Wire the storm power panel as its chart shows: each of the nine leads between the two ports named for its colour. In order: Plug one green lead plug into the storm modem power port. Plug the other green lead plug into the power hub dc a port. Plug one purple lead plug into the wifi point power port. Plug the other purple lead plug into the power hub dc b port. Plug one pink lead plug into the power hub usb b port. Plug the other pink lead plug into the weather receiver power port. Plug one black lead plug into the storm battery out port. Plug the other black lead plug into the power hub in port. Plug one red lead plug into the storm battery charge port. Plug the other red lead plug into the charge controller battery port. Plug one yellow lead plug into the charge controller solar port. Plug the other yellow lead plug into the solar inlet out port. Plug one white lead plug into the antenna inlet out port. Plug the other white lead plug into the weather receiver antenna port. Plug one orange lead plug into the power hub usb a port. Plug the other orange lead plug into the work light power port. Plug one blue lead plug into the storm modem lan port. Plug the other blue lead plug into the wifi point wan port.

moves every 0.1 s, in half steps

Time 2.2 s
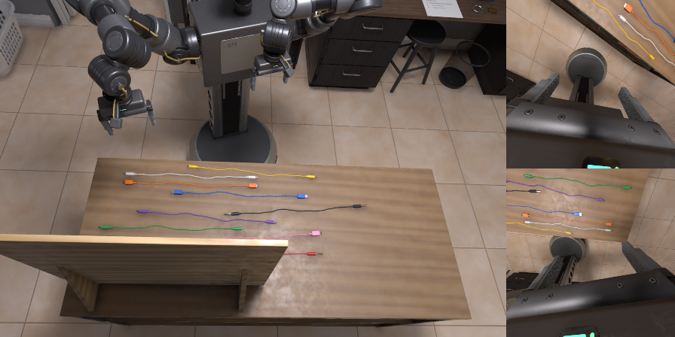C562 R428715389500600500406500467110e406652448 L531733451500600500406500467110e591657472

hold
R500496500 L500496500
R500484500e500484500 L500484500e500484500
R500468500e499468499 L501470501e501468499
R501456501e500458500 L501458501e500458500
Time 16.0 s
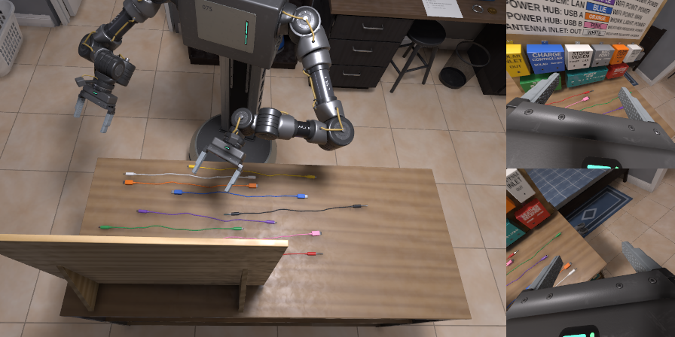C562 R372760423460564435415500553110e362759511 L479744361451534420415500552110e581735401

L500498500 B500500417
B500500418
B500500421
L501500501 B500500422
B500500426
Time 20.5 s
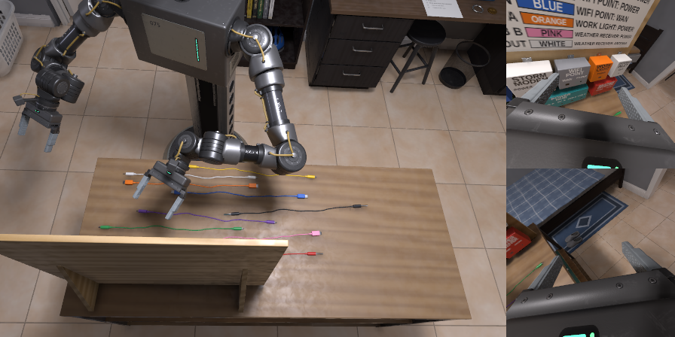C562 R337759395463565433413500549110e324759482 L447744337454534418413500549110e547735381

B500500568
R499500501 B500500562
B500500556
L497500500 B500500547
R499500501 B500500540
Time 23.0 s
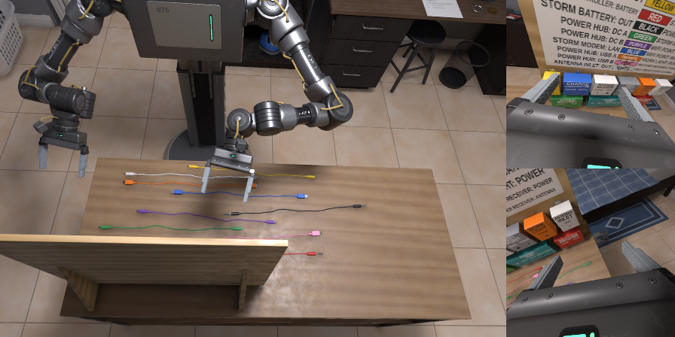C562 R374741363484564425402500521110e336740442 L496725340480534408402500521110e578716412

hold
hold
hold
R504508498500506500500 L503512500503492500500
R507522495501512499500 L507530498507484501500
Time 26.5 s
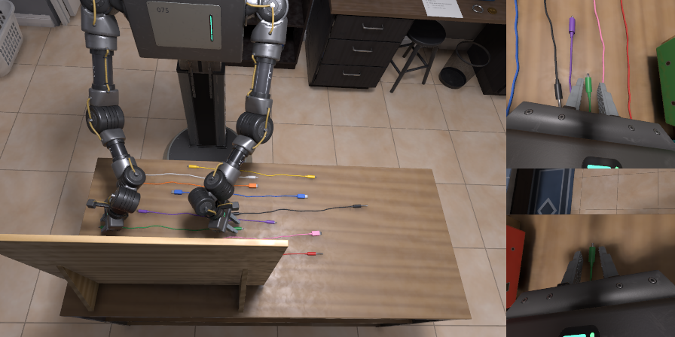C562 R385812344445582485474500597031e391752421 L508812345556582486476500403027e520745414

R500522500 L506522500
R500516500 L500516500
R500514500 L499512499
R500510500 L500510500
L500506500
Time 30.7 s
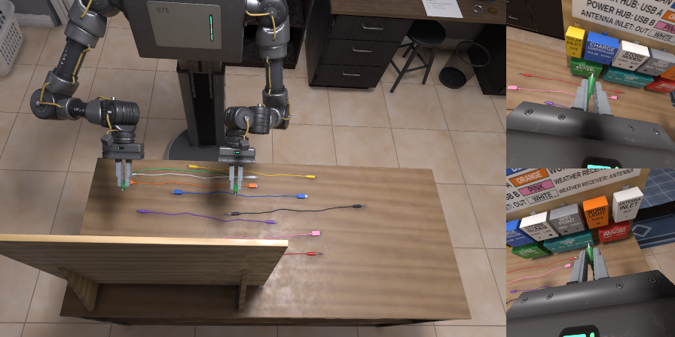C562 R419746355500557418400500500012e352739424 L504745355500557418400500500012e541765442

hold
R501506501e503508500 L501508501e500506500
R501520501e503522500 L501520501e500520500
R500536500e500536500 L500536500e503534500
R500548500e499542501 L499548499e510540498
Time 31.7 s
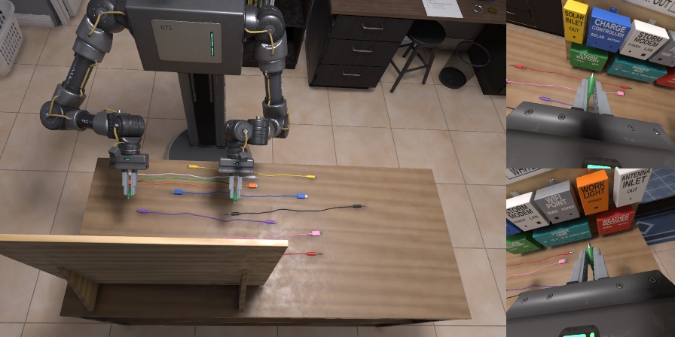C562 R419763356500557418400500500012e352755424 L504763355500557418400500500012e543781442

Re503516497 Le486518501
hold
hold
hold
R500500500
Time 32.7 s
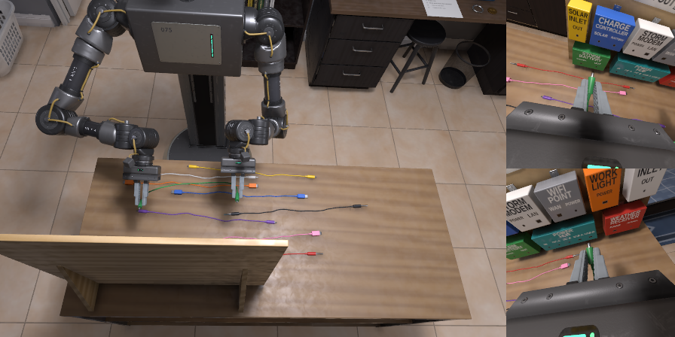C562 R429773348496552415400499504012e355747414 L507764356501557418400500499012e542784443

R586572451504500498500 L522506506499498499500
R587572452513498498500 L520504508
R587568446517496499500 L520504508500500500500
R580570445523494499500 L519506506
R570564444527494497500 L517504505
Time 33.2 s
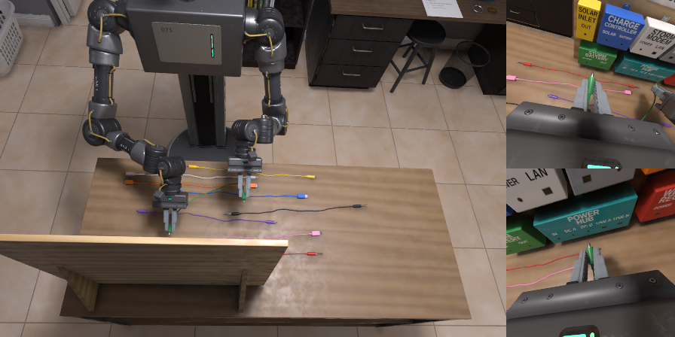C562 R452791334499565424400500501012e385765417 L512766358501557418400500499012e543786448

R559560451528496499500 L517504505
R548552457525496499500 L517504502500502500500
R535540464521498500500 L514504502
R524532471518500501500 L509502502
R516524477514500499500 L507500501
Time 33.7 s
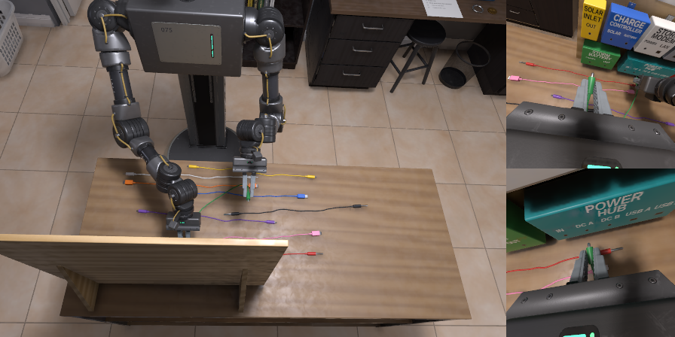C562 R462803323500579438400500500012e410764416 L516767358500557418400500500012e540788452

R511518483511500499500 L507502501
R507510490
R501504496503500500500
R500502500
hold
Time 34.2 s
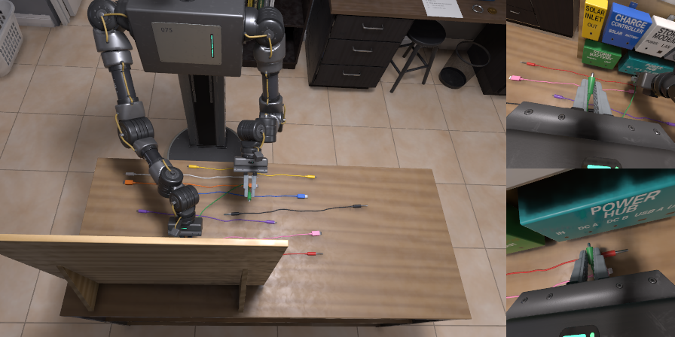C562 R464805321500581442400500500012e415761414 L516767359500557418400500500012e539788453

R500500500
L500500500500502500500
hold
L499500501
R500500500
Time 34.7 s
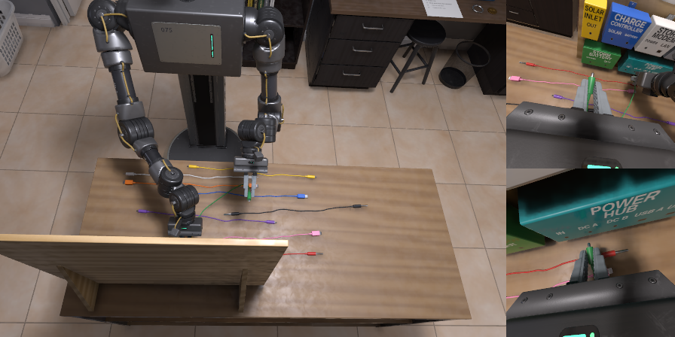C562 R464805321500581442400500500012e416761414 L516767359500557418400500501012e538789454

hold
hold
hold
hold
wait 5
R496500496
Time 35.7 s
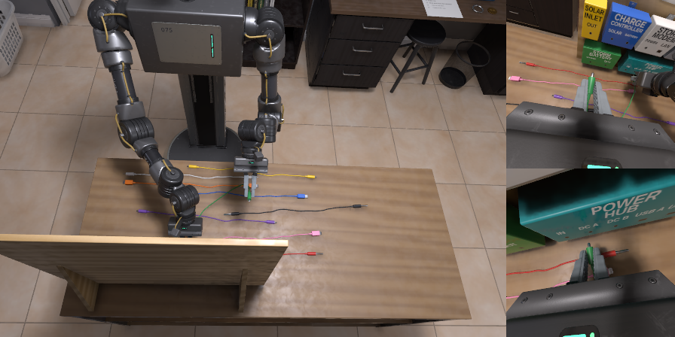C562 R464805321500581442400500500012e416761414 L516767359500557418400500501012e538789454

R491498489
R491498483
R492498482
R495498485
R498498487
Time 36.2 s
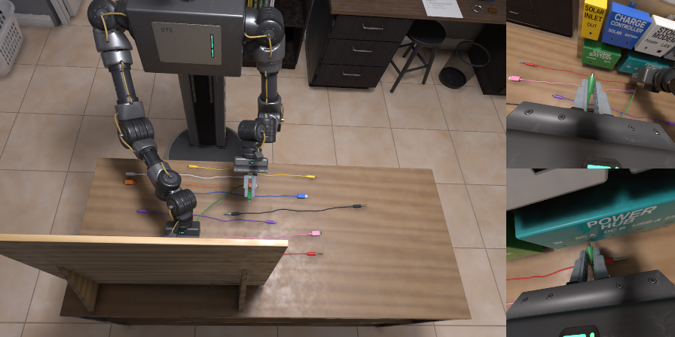C562 R462805317500582442400500500012e416758412 L516767359500557418400500501012e538789454

R499500486
R501498482
R500500479
R500500476
R499500475
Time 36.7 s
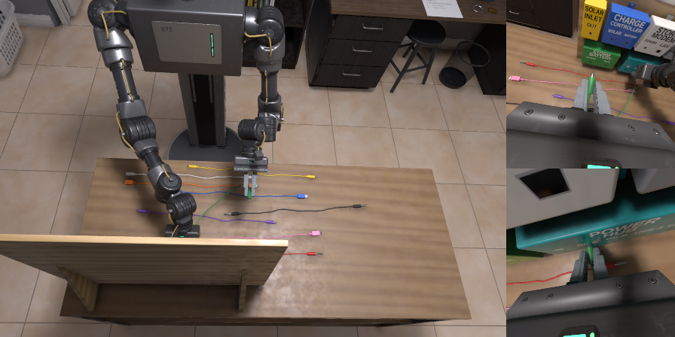C562 R462805314500582443400500500012e419753409 L516767359500557418400500501012e538789454

R499500480
hold
hold
R499500489
R500500497
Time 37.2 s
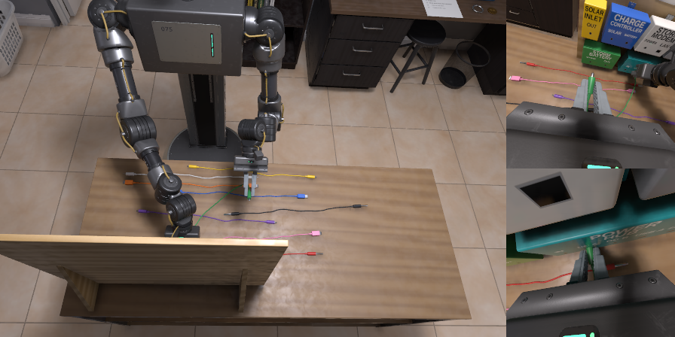C562 R462805314500582443400500500012e420753409 L516767359500557418400500501012e538789454

R499500501
R499498504
R500498506500500500500
hold
hold
R500498506500500500514
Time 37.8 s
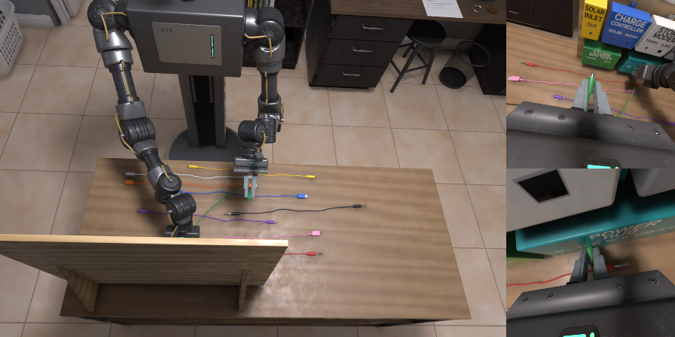C562 R462805314500582442400500500012e418755410 L516767358500557418400500501012e538789454

hold
hold
hold
R499500501
hold
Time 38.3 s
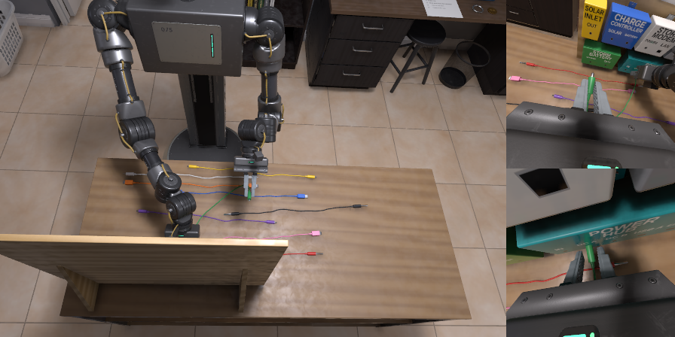C562 R462805314500582442400500500026e418755410 L516767359500557418400500501012e538789454

R496494504 L494502495503498500500
R491478516497500500500 L482502487503496500500
R477460531494500500500 L463504475503494500500
R460442547491500498500 L443510459507494501500
R443434559489500498500 L425514448511494499500
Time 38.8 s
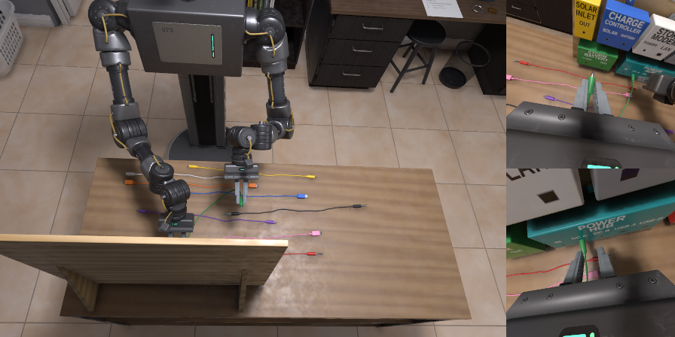C562 R457797321501579439400501500026e409763415 L510768353503559419400500496012e547782441

R429434563487500499500 L414514446514494499500
R423438560486500501500 L417512449516496501500
R419442559485502502500 L417512449519500503500
R416444559485502502500 L423510448519502503500
R415448558485500502500 L427510450517504502500
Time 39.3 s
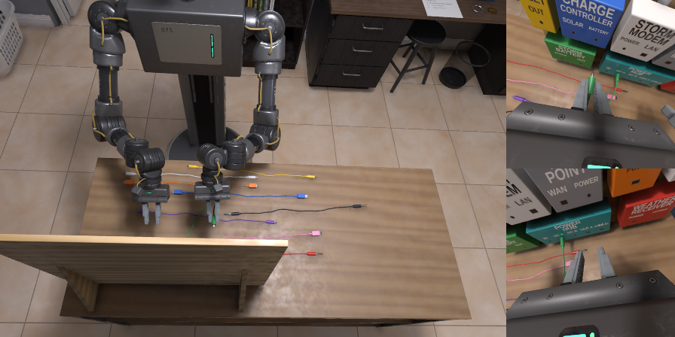C562 R434778339500569428400500500026e386774426 L486772337505572431400501493012e531771422

R419452553486500501500 L435508452516504501500
R426456549486502501500 L447506454514506502500
R437462543487502502500 L460504461511506502500
R448466534490500502500e471512538 L470504467510506501500
R459472527492500500500e487516535 L479502473507504501500
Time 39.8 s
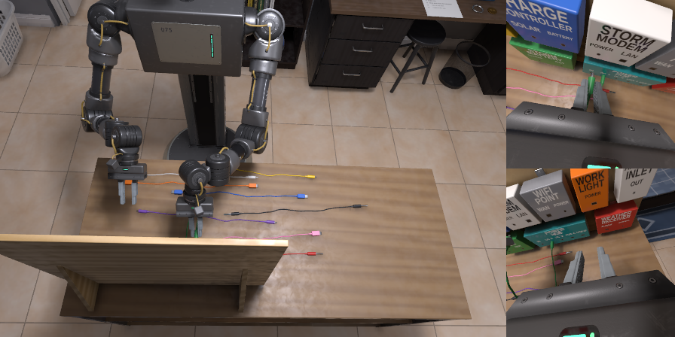C562 R417768350500560420400500500026e372778438 L474774326502580440400501498012e518761413

R470478524e490512526 L485500478506504503500
R475482518496500502500e492506517 L491500483504502501500
R484486512e496504513 L495498487503502500500
R490490508497502500500e496502507 L497500492
R494494503e497500503
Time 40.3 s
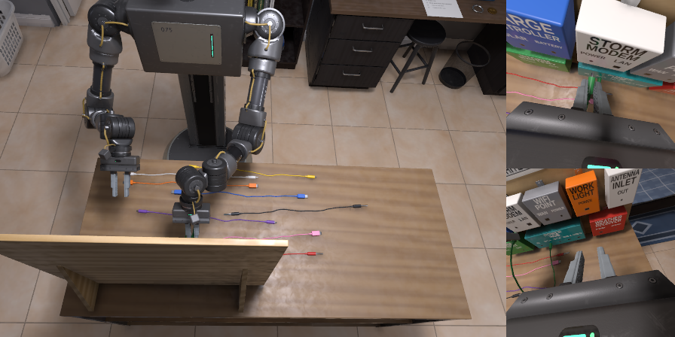C562 R412764354500557418400500500026e371781443 L472774322500582442400500500012e515757409

R496498502e497500500
R499500501e499502501 L500500500
hold
hold
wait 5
L505498494
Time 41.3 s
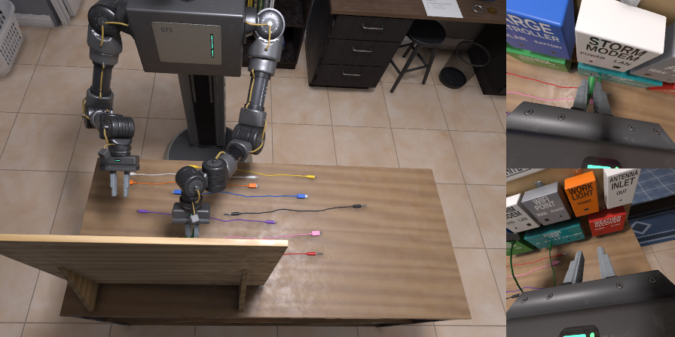C562 R412764354499557418400500501026e370781444 L472774322500582442400500500012e515757409

L509498487
L509498484
L509498484
L505500486
L502500486
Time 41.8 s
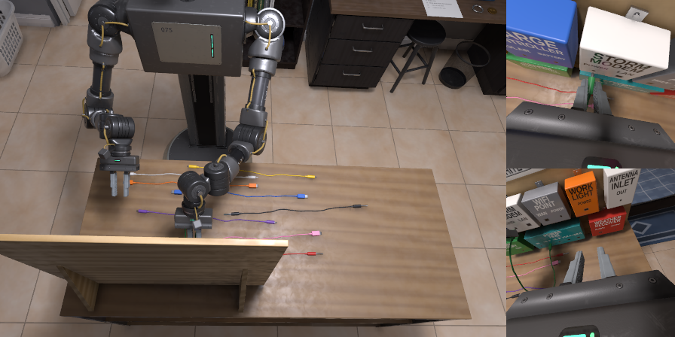C562 R412764354499558418400500501026e370781443 L474774317500582442400500500012e515754407

L501498484
L501498482
L500498479
L500498476
L502498474
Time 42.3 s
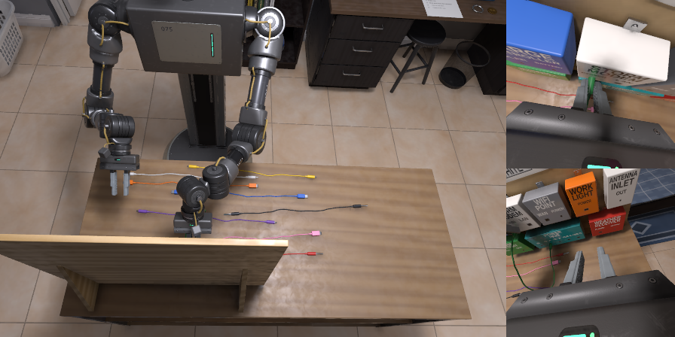C562 R412763355499557418400500501026e370781444 L474774314500583444400501500012e515750405

L502498480
hold
hold
R501504493
hold
L501498482
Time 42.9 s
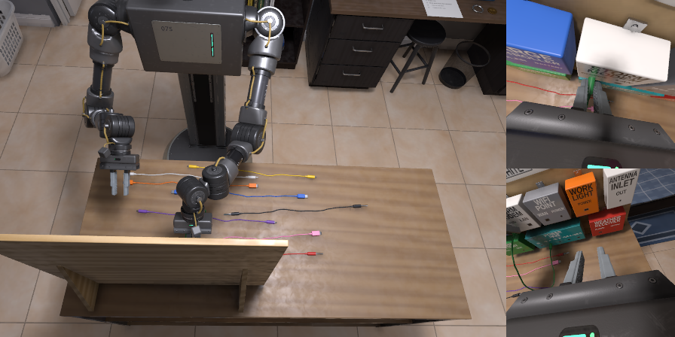C562 R412763355499557418400500501026e370781443 L474774314501583444400501500012e514750404

L501498490
L503498497
L501498501
L500498506
hold
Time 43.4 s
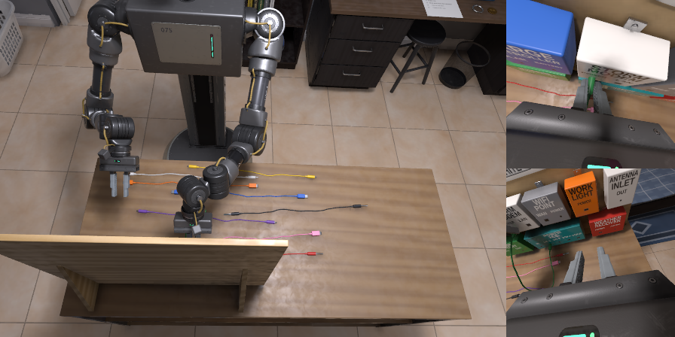C562 R412764354499558418400500501026e370781443 L474774314500582442400500500012e515751405

hold
L503498506500500500514
R501498501
R500498503 L500498506
R501498501 L502498504
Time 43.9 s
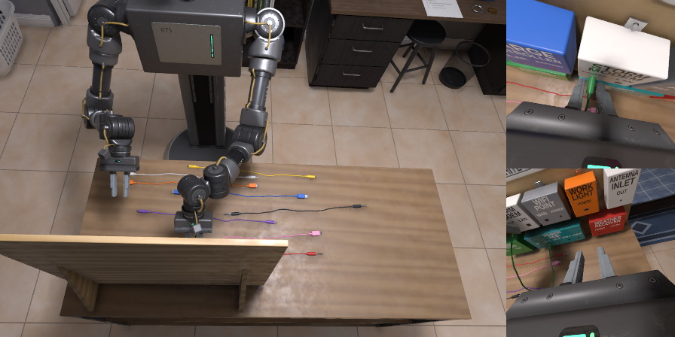C562 R412764354499558418400500501026e370781443 L474774315500581442400500500023e516752406

R501500501 L502498504
L503488514497498500500
R503500500 L510476531493494499500
R510498501 L527464557486490498500
R514498502 L545458579479488497500
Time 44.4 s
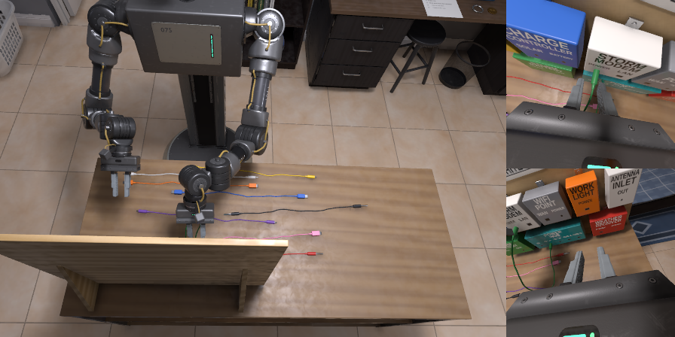C562 R413764354499558418400500501026e370780442 L477769322503578437400500496026e518758410

R517498502 L562470589474490498500
R518498501 L573486589474494498500e581562560
R520498499 L580498584476502497500e587560568
R517500499e497492486 L581500577480506498500e586554575
R516500501e495492490 L568500568484508499500e562548578
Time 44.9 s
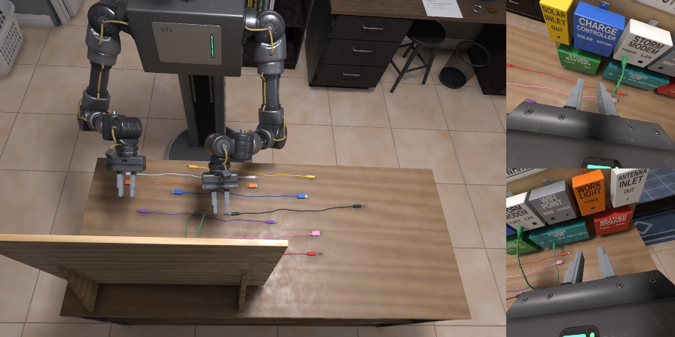C562 R417764354499558418400500501026e368777438 L496764345505562422400501494026e539774427

R510498501e498494493 L554496557489510501500e529544575
R506500500e501498496 L534496539494508500500e504536561
R503500500e501500499 L519496523497506500500e491526540
R503500500 L510498509e492512520
Le499502504
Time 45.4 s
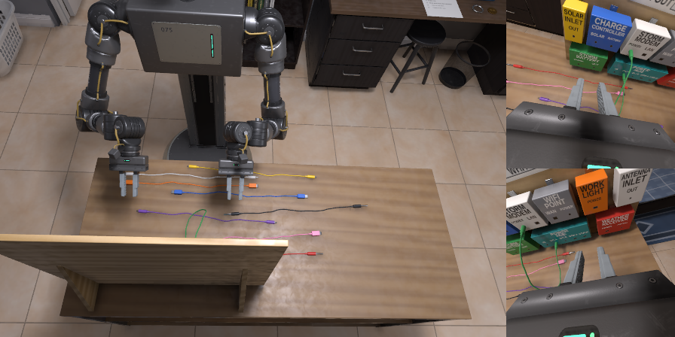C562 R419763354499557418400500501026e368776437 L504763354500557418400500500026e541783441

hold
hold
B499500500
B490500500
B475500500
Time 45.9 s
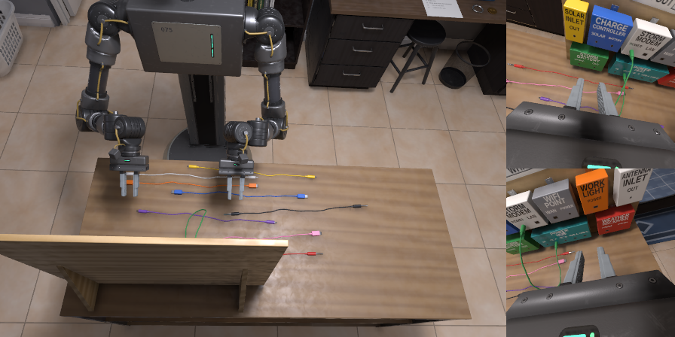C562 R419764355499558418400500501026e368776438 L505764355500558418400500500026e541783443

B462500500
B458500500
B463500500
B476500500
hold
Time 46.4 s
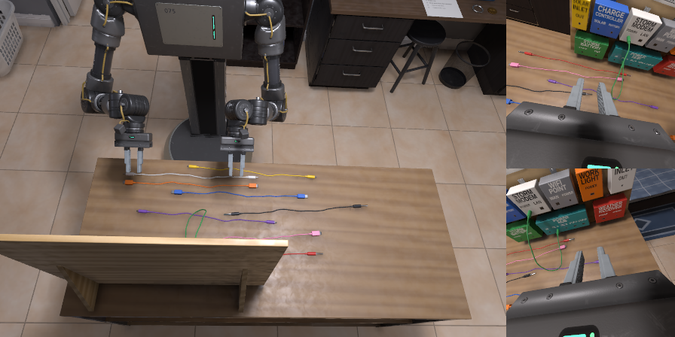C562 R419763376499557418400500501026e368776457 L505762376500557418400500500026e541783461

hold
hold
hold
hold
hold
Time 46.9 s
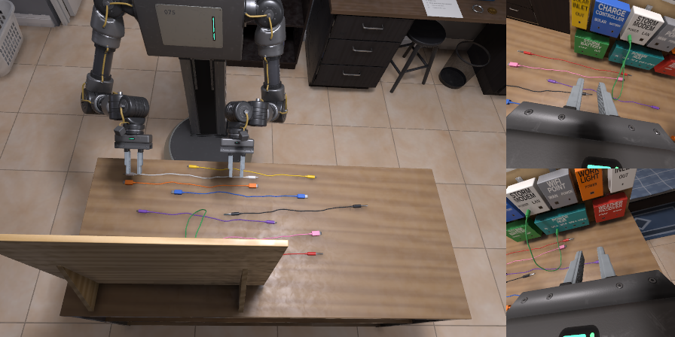C562 R419763375499557418400500501026e368776457 L505763375500557418400500500026e541783461

hold
hold
hold
hold
R498510496503508500500 L507508495501492501500
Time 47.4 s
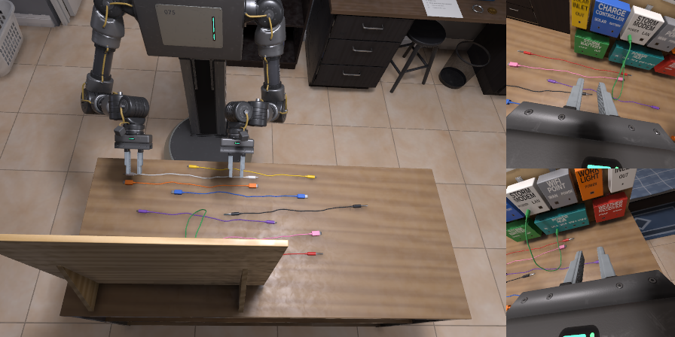C562 R419763375499558418400500501026e368776457 L505763375500557418400500500026e541783461

R495524485507518498500 L516522488504482501500
R492540471510530498500 L533538476509470502500
R491552465514540497500 L542550468513458504500
R490556466514546494500 L548552465513452504500
R493556469514546494503 L548552468512452505503
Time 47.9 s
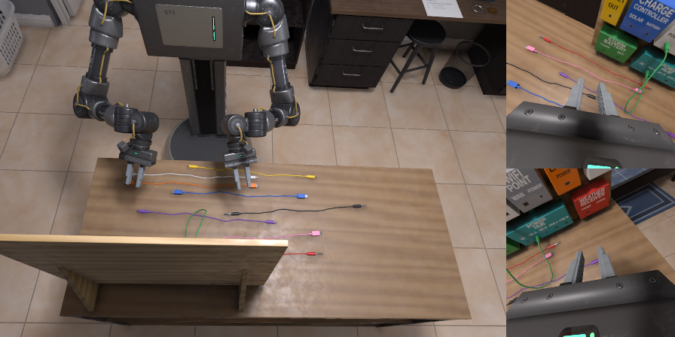C562 R417775368478565428405501530026e368767445 L514774368523564426405499469026e552774451

R496556469514546494500 L550552469512452508500
R499556472514546491500 L550552469512452508500
R500554476512546490500 L547550470512452508500
R502552480511548491500 L545552471510450509500
R504552484511548491500 L544552472510452509500
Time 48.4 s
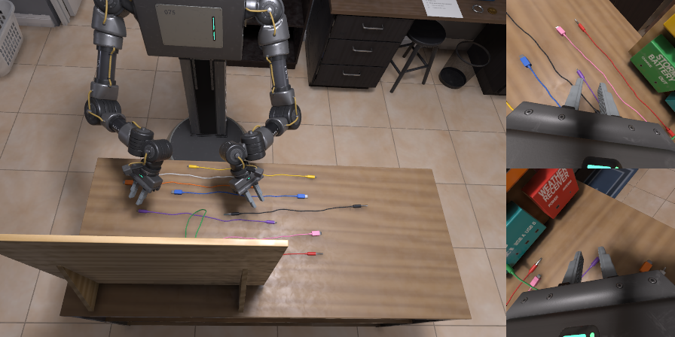C562 R417790360456575451427502569029e383764436 L527788360547573450429498430029e550767442

R505552488509548490500 L543552474510452509500
R507550495505548491503 L537554477508454510500
R508548500504546493500 L532554480505456510503
R509542505504540496500 L522548485505462510500
R508532510503532497500 L514538491505472507500
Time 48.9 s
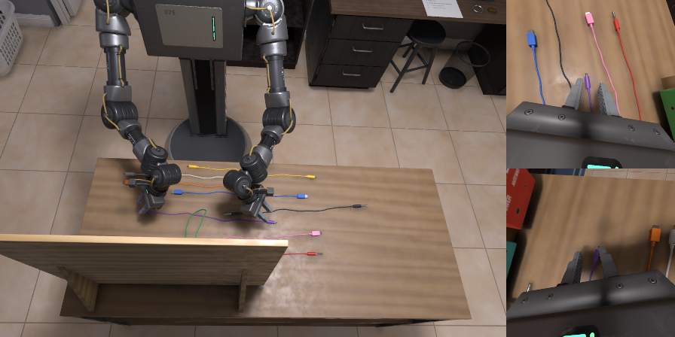C562 R418803359446581478463500593032e399760432 L537803354556580478465499406031e542761434

R506522511501524499500 L507526495502480504500
R503512508501514499500 L501516499500490503500
R502504504 L499506499500496503500
hold
R500500500500500500500
